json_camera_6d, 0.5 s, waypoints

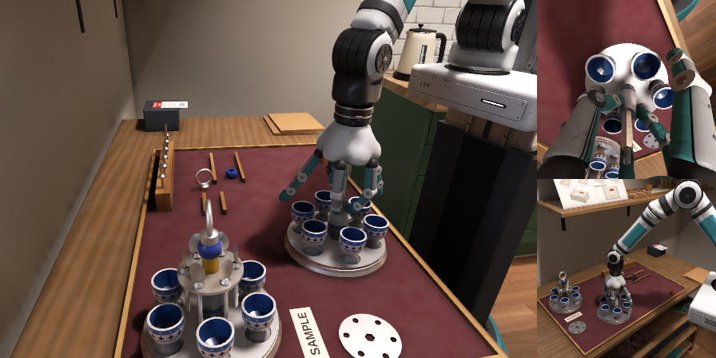R 129 40 664, -4 89 45, 23 44 -87, 23, tips 0 -19 147, 89 -29 145, 12 16 147, -11 16 148, -96 -31 143. Base. Camera 431, 4 -89 -45
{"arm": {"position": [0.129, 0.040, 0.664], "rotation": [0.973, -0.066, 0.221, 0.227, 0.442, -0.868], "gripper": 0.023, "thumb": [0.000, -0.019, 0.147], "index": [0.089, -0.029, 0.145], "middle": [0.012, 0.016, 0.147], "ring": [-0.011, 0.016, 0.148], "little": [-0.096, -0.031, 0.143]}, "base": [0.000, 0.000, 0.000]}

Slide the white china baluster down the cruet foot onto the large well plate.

{"arm": {"position": [0.129, 0.033, 0.660], "rotation": [0.973, -0.067, 0.220, 0.227, 0.442, -0.868], "gripper": 0.029, "thumb": [0.000, -0.023, 0.146], "index": [0.091, -0.030, 0.144], "middle": [0.015, 0.019, 0.146], "ring": [-0.014, 0.020, 0.147], "little": [-0.098, -0.032, 0.142]}, "base": [0.000, 0.000, 0.000]}
